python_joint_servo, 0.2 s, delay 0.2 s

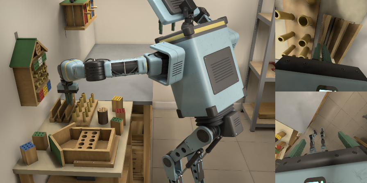R joints 131 37 -67 110 -65 115 -99, 399 -166 1175, 0 0 -100, 0 -100 0, 110. L joints 119 67 -110 75 -85 74 -40, 510 546 860, -1 1 -100, 73 68 0, 8. Torso joints 419. Base. Camera -837 1251 1665, 66 -61 -45, -68 -73 -1
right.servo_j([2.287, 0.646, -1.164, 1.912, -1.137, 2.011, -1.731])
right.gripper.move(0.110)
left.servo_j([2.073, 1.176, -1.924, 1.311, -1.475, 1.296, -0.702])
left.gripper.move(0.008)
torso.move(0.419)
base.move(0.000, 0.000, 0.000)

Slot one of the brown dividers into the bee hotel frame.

right.servo_j([2.285, 0.647, -1.165, 1.913, -1.137, 2.010, -1.731])
left.servo_j([2.183, 1.202, -1.881, 1.344, -1.483, 1.445, -0.692])
left.gripper.move(0.000)
